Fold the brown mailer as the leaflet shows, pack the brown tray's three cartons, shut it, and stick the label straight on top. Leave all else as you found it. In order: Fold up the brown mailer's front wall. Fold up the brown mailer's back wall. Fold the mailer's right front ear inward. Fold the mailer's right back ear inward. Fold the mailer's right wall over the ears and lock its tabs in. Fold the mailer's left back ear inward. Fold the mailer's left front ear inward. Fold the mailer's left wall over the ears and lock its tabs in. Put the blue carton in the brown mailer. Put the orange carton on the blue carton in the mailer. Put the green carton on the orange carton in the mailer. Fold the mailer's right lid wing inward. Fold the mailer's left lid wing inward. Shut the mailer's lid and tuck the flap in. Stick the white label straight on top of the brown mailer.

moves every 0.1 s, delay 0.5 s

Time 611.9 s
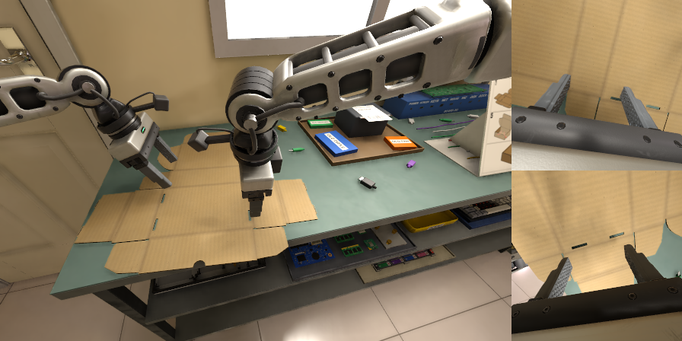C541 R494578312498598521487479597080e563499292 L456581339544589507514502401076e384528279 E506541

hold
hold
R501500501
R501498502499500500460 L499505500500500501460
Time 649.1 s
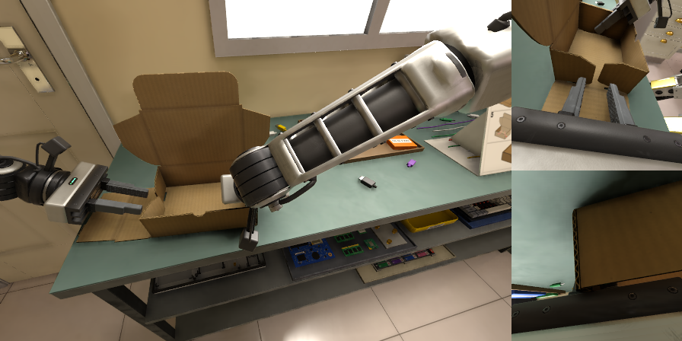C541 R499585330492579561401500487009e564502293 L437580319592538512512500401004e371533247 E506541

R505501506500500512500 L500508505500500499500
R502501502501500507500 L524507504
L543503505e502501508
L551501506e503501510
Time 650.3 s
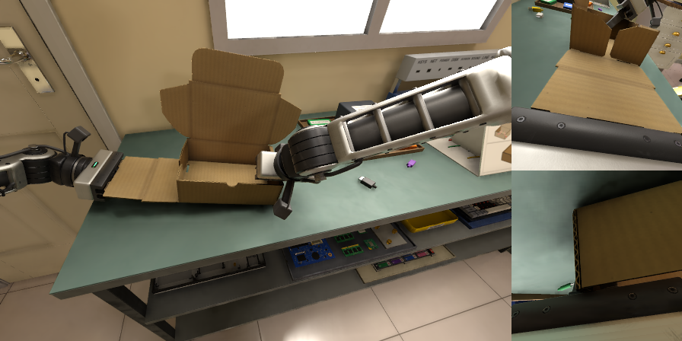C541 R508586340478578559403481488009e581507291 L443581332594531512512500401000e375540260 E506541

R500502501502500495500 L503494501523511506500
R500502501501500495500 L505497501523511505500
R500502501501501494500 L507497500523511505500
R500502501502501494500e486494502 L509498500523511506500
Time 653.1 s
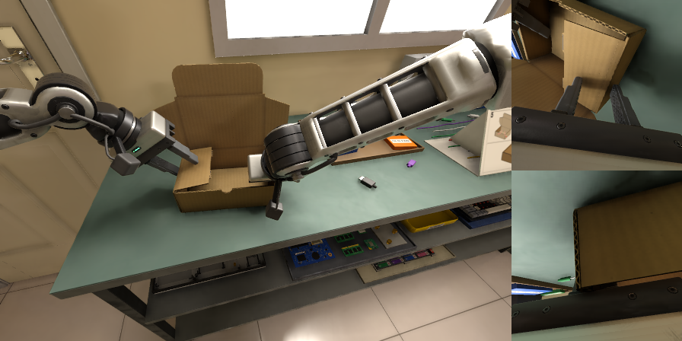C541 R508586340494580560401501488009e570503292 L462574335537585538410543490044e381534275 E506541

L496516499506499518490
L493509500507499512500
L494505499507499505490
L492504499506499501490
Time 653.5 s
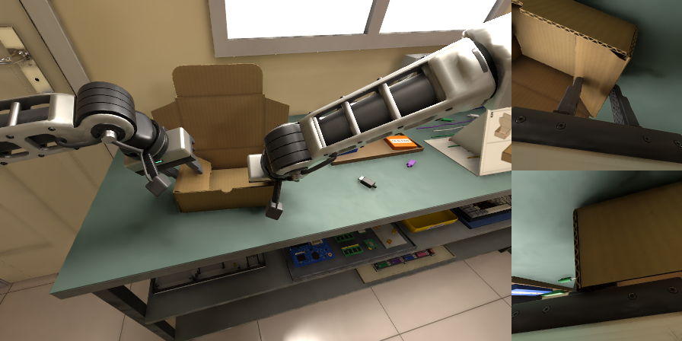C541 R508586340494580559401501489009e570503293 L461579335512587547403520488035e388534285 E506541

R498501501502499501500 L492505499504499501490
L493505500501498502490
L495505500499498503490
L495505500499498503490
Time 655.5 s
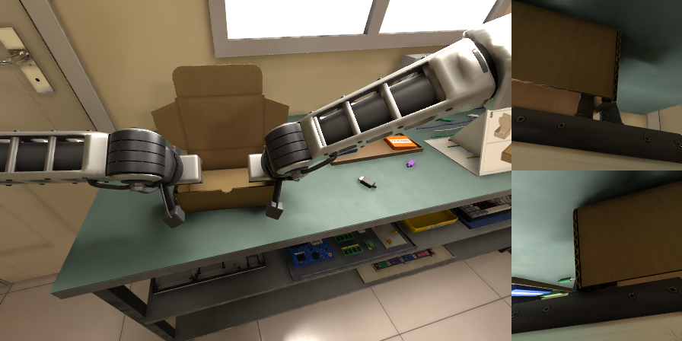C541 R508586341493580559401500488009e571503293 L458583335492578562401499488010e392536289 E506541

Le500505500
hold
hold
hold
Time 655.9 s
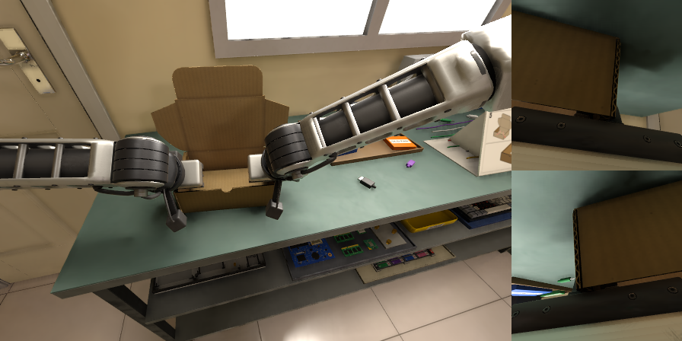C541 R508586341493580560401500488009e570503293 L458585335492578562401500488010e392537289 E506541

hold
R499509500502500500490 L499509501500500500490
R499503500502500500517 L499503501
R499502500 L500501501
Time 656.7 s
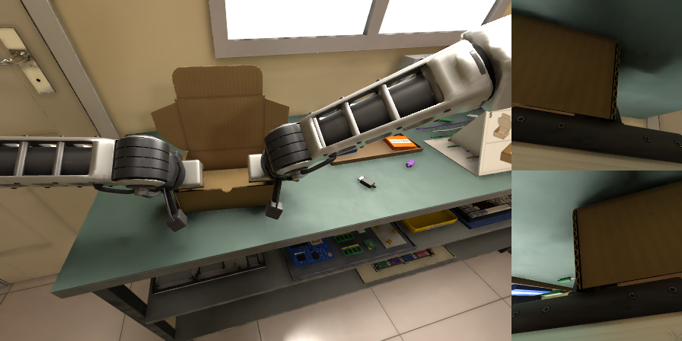C541 R508586341493580560401501488011e570503293 L458585335492579561401499488009e392536289 E506541

R502460492
R507449491498501498500 L499501500
R514451493493502495500 L499501500500499500500
R521454496488503491500
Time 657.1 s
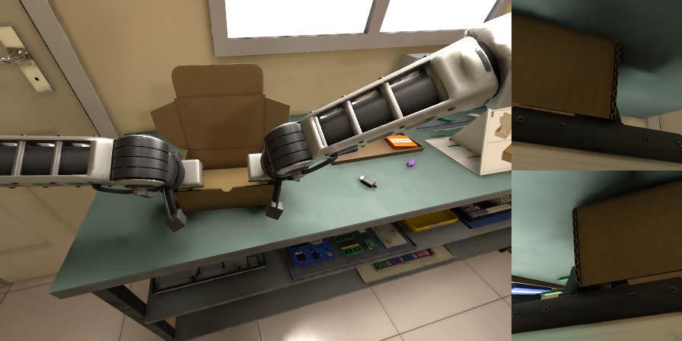C541 R508585340493579560401500488026e571502292 L459585334492579561401499488009e392536289 E506541

R527456498484503488500 L499498500
R530457498482504487500 L499485500
R531458498481504487500 L500470500
R531459498481504487500 L501463500
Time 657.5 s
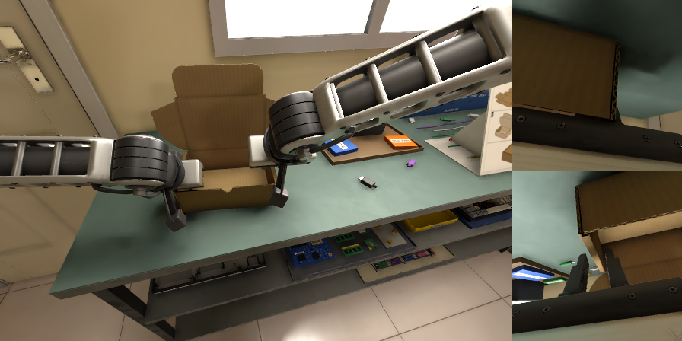C541 R511566337496582557401503489026e576491285 L458585334493579561401500488009e392536288 E506541

R532458499482504486500e483491498 L500462500
R532458499482503486500e479492500 L500462500
R529461498483503487500e478495503 L500464500
R518477498489502492500 L500478501
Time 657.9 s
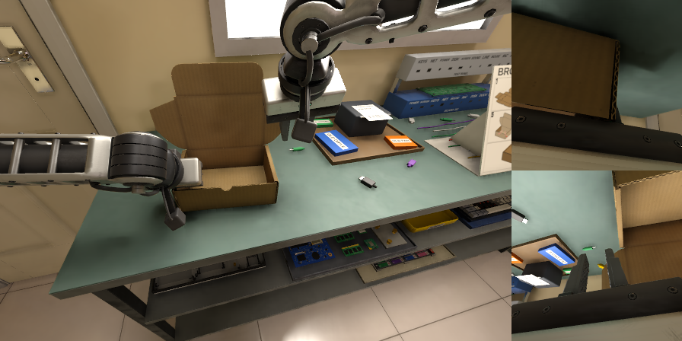C541 R522549336513592538402517492026e577486280 L458581334492579561401500488009e392533288 E506541

R507493499 L500493501
hold
hold
hold
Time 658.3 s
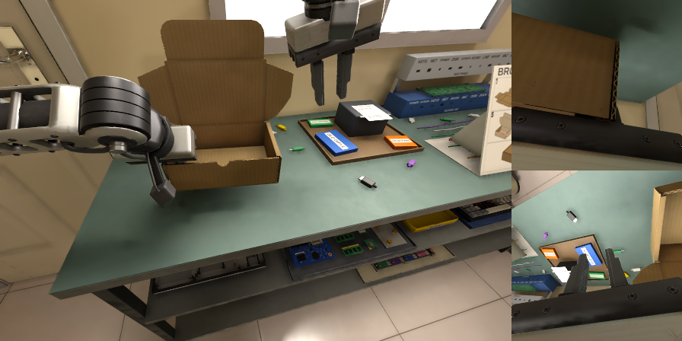C541 R536530336532594511406533489026e569483280 L458564334492579561401500488009e392526288 E506541

hold
hold
L500501500
hold
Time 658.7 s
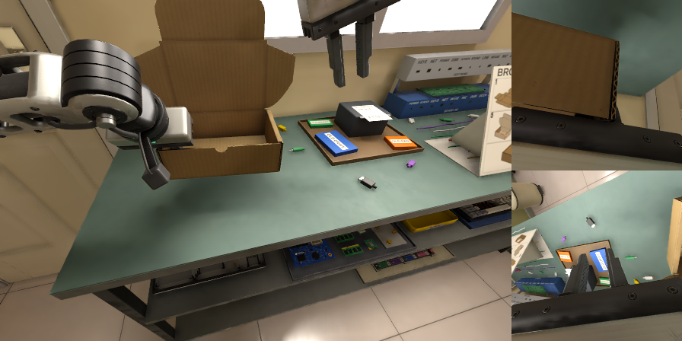C541 R539527335537593505408537488026e568483280 L458561334492579561401500488009e392525288 E506541

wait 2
B500500498
B500500493
B500500485
B500500476
R501500500500501500500 L501500500 B500500468
B500500461
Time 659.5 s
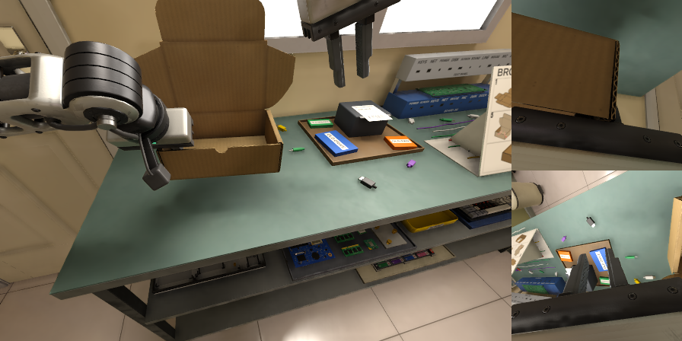C541 R539527335537593505408537488026e568483280 L458561334492579561401500488009e392526288 E506541

L501500500 B500500455
B500500448
B500500441
L501500500 B500500436
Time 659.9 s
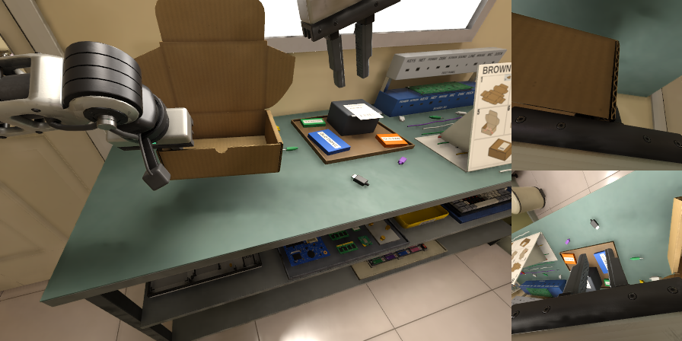C541 R539527335537593505408537489026e569483279 L458561334492579561401500488009e393526290 E506541

B500500431
B500500427
R501500499 B500500424
B500500421
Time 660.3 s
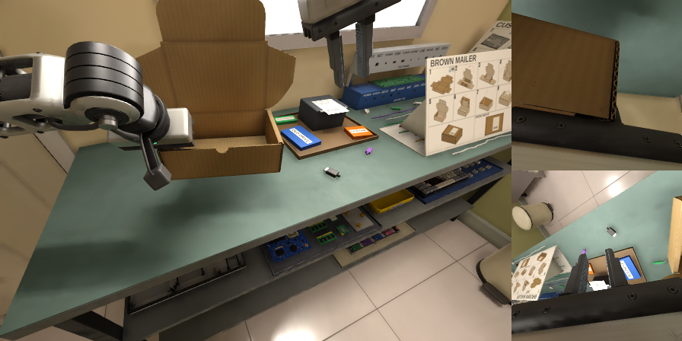C541 R539527335537593505408537489026e568483280 L459561335492579561401500488009e392526289 E506541

B500500419
B500500417
B500500417
B500500418
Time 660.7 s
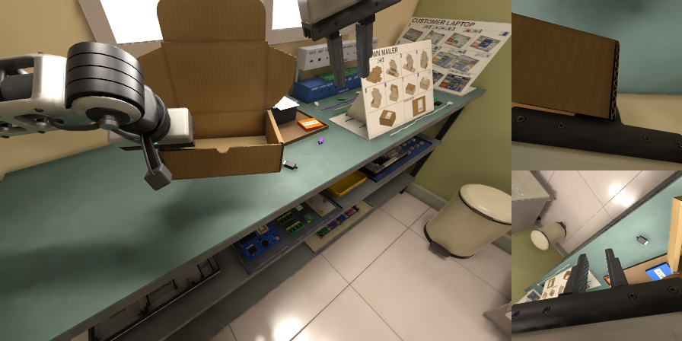C541 R539527335537593505408537489026e568483280 L459561335492579561401500488009e393526289 E506541

B500500419
B500500421
B500500424
B500500428
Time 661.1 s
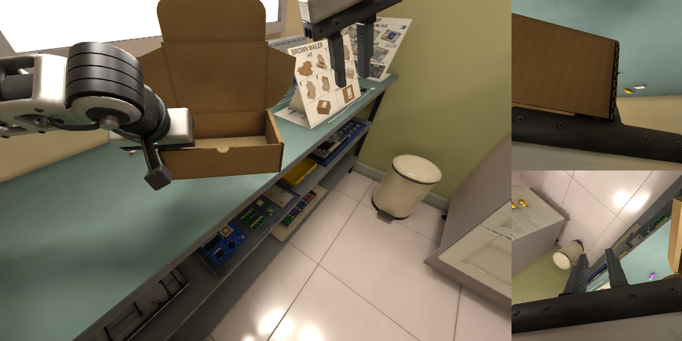C541 R539527335537593505408537489026e568483280 L459561335492579561401500488009e393526289 E506541

B500500432
B500500436
B500500442
B500500448
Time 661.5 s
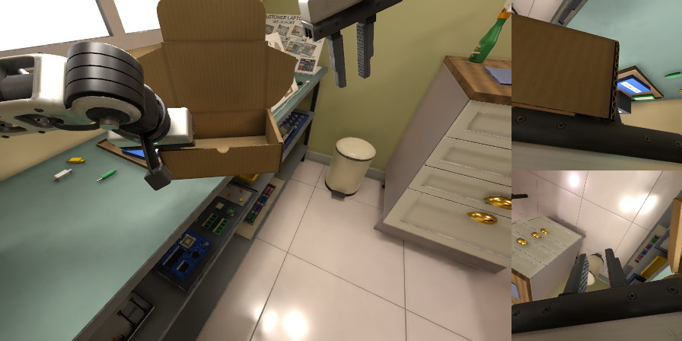C541 R539527335537593505408537489026e568483280 L459561335492579561401500488009e392526289 E506541

R499500500 B500500455
B500500462
L499500500 B500500470
R499500501 B500500478
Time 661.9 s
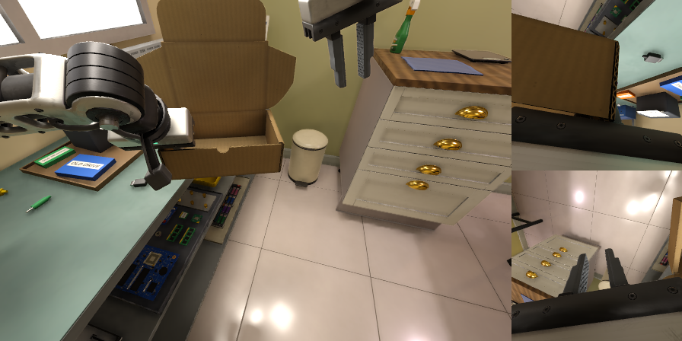C541 R539527335537593505408537489026e569483279 L459561335492579561401500488009e394526291 E506541

B500500486
R499500500 L499500500 B500500493
B505500498
B516500500
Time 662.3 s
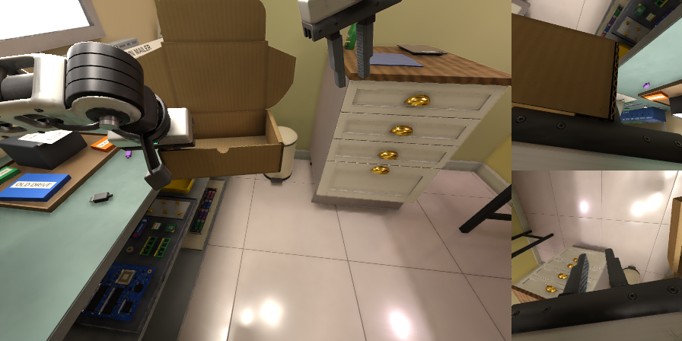C541 R539527335537593505408537489026e569483279 L459561335492579561401500488009e393526290 E506541

B530500500
B543500500
B552500500
B558500500
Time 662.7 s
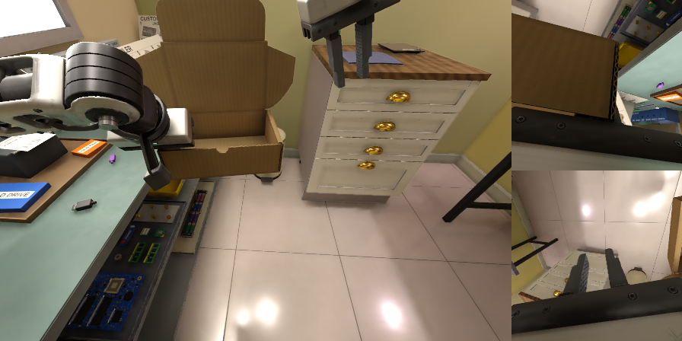C541 R539527335537593505408537489026e568483281 L458561335492579561401500488009e392526289 E506541

B562500500
B562500500
B558500500
B551500499
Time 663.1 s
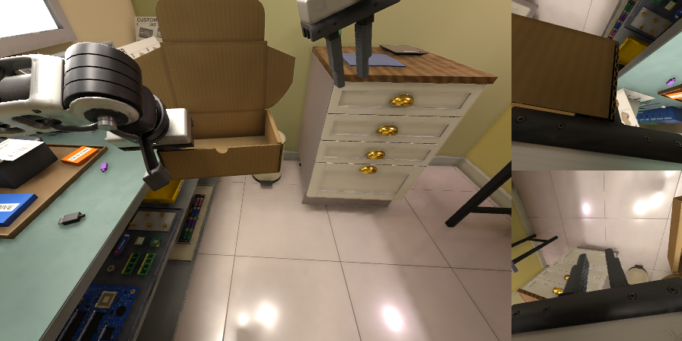C541 R539527335537593505408537489026e568483284 L458561335492579561401500488009e392526292 E506541

B542500499
L500499499 B531500500
B518500500
B506500501
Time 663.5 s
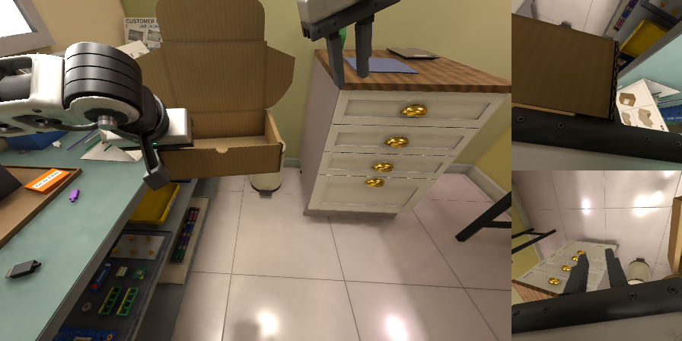C541 R539527335537593505408537489026e568483283 L458561335492579561401500488009e392526291 E506541

B499500504
B498500509
B500500514
B501500520
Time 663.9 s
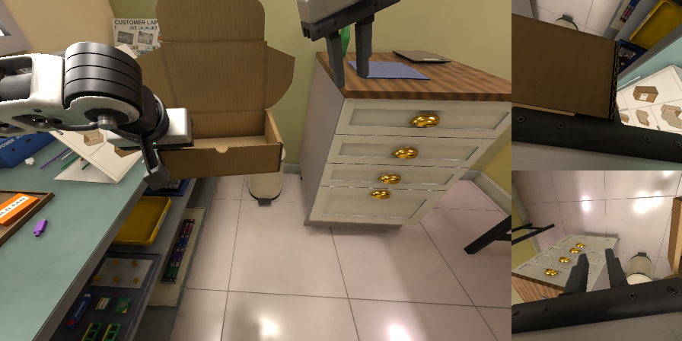C541 R539527335537593504408537489026e568483280 L458561334492579561401500488009e392526288 E506541

B501500525
R499500500 B500500531
R499500500500499500500 B500500536
L499500500 B500500540
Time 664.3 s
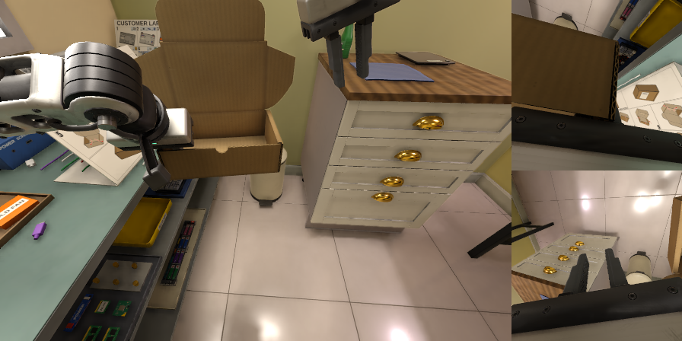C541 R539527335537593505408537489026e567483281 L458561335492579561401500488009e392526288 E506541

B500500544
B500500549
B500500554
B500500558
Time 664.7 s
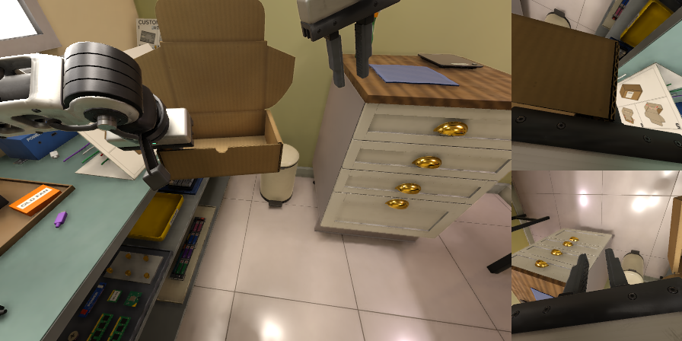C541 R539527335537593505408537489026e567483280 L458561335492579561401500488009e392526288 E506541

L500500499 B500500562
R499500500 B500500565
B500500569
B500500572
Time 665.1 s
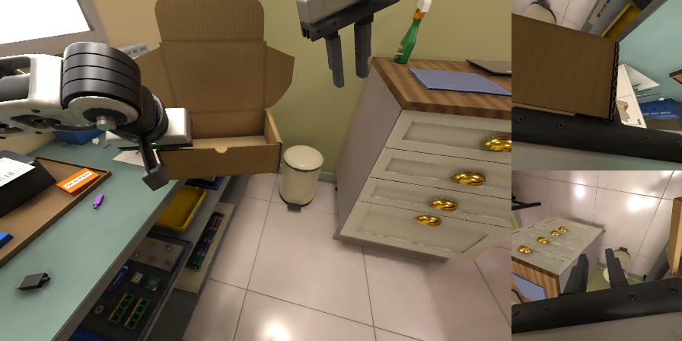C541 R539527335537593505408537488026e566483282 L458561335492579561401500488009e390526286 E506541

L499499500 B500500575
B500500577
B500500579
B500500581
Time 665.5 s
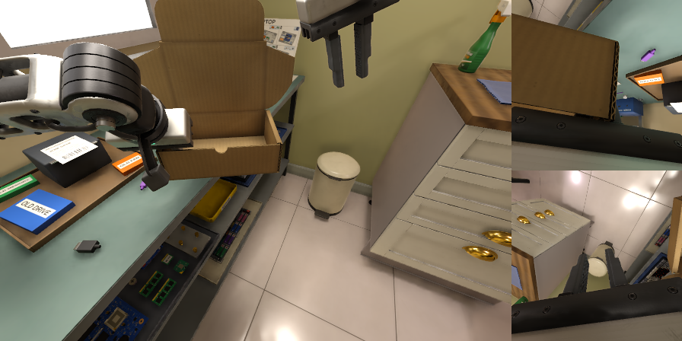C541 R538527335537593505408537488026e567483280 L458561334492579561401500488009e392526288 E506541

B500500583
B500500585
B500500585
B500500586
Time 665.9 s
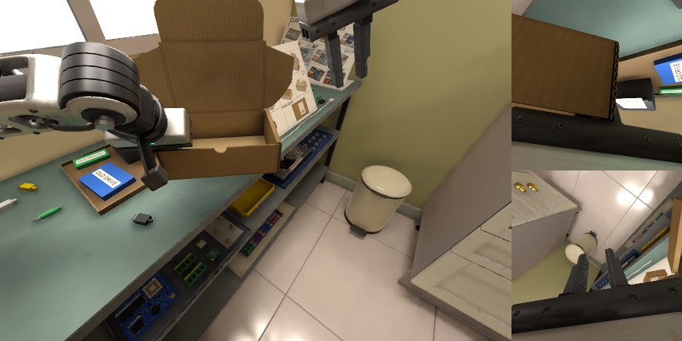C541 R538527335537593505408537488026e565483282 L458561334492579561401500488009e390526285 E506541

B500500586
B500500586
B500500585
B500500585
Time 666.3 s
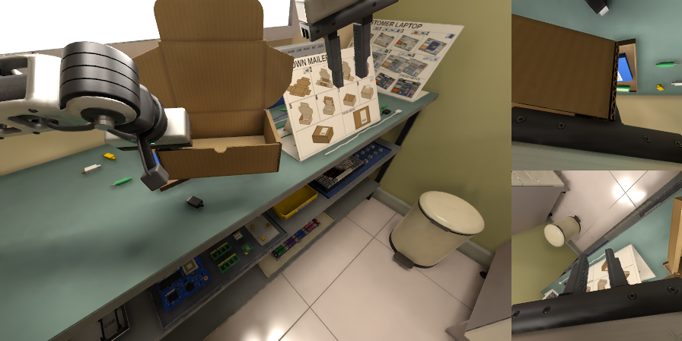C541 R538527335537593505408537488026e565483283 L458561334492579561401500488009e389526284 E506541

B500500584
B500500583
B500500581
B500500578
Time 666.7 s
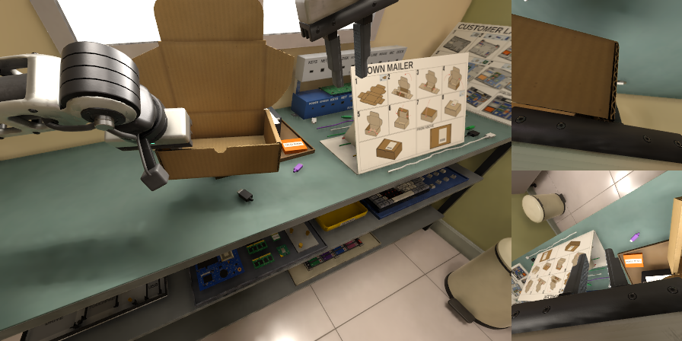C541 R538527335537593505408537488026e565483283 L458561334492579561401500488009e389526284 E506541

B500500576
B500500574
B500500571
B500500567
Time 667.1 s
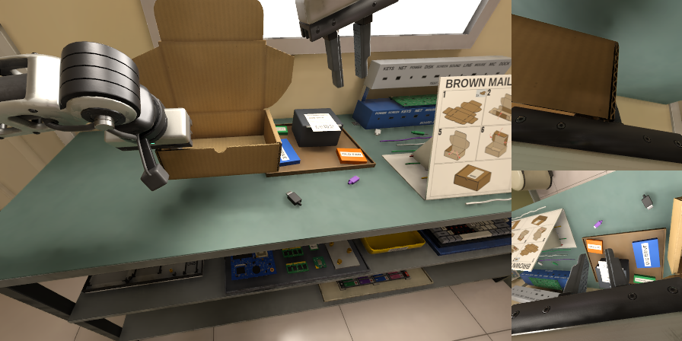C541 R538527335537593505408537488026e567483280 L458561334492579561401500488009e392526288 E506541

L501500500 B500500563
B500500560
B500500556
B500500552
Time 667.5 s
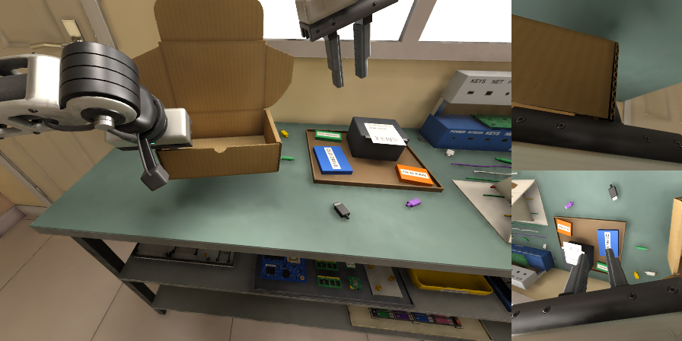C541 R538527335537593505408537488026e567483280 L458561334492579561401500488009e392526288 E506541

R501500500 B500500548
B500500543
B500500538
B500500533
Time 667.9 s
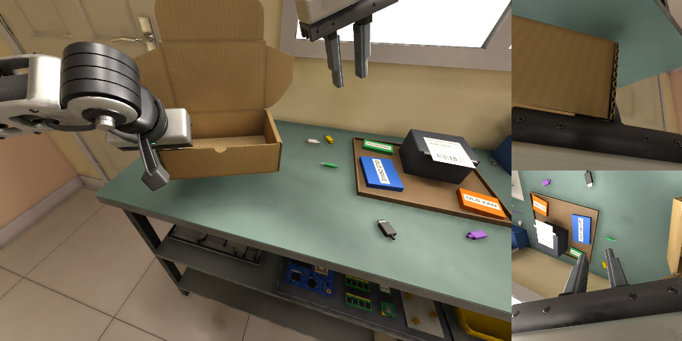C541 R538527335537593505408537488026e566483282 L458561334492579561401500488009e390526286 E506541

B500500528
L501500500 B500500523
B500500518
R501500500 L501500501 B500500512
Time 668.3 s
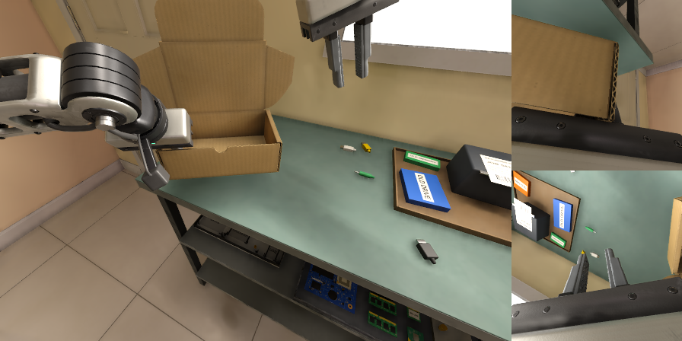C541 R539527335537593505408537488026e567483281 L458561334492579561401500488009e391526287 E506541

B500500507
hold
hold
hold
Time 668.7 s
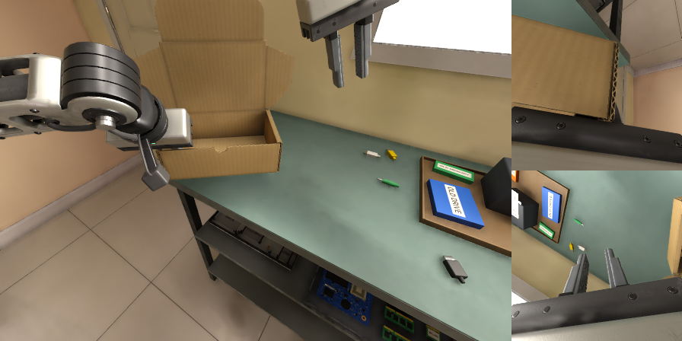C541 R539527335537593505408537488026e568483280 L458561334492579561401500488009e392526288 E506541

E494499
E473497
E442494
E411491
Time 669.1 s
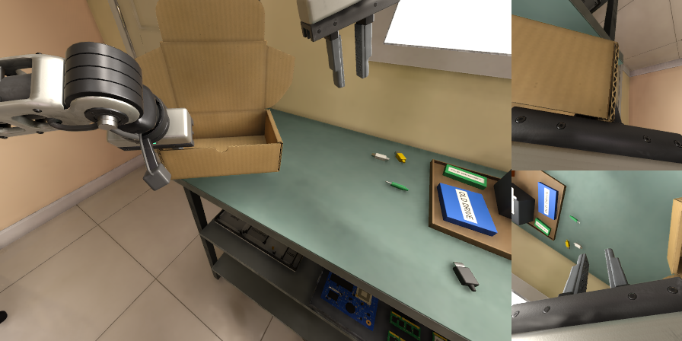C541 R539527335537593505408537488026e568483280 L458561335492579561401500488009e392526288 E506541

E394489
E397490
E420492
hold
hold
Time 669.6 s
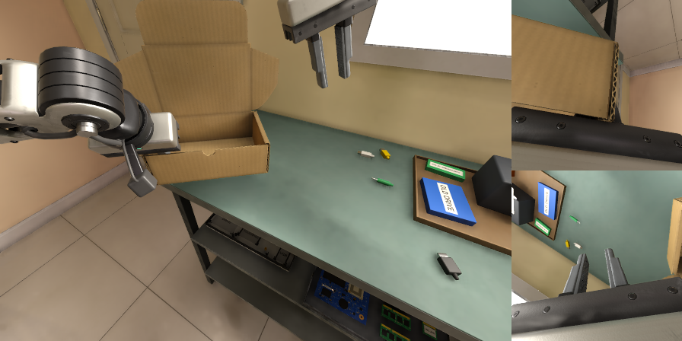C540 R517527341535593512412537471026e556484292 L438562324480579558405500468009e382526266 E494540

hold
hold
hold
hold
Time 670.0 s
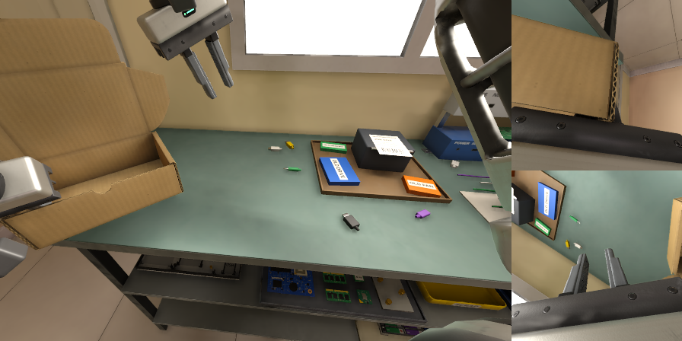C538 R477528339529593524428537442026e530484308 L409563296461579548422500437009e377527222 E474538

hold
R519507507498505502540 L517506512500504500500
R538513514497509505540 L535512525500508500500
R547516519496511506540 L543514531500509500500
R545516517496511506535e547507511 L542513530501509500500
R544516516496511506500 L541513529501509499500
